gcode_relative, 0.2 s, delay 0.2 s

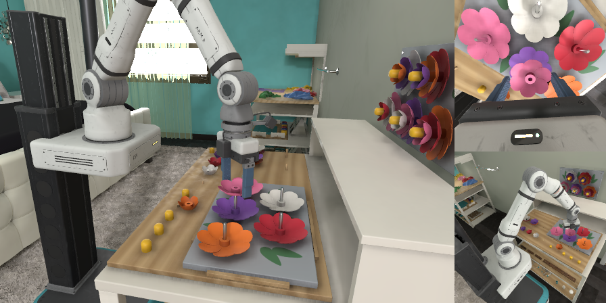R 569 -225 865, 0 0 -100, 63 -78 0, 83. Base. Camera 647 -823 1148, -16 94 -32, 99 17 1

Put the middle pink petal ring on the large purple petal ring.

G91 G1 X-0.5 Y0.0 Z-10.9 A0.0 B0.0 C0.0 S75.0
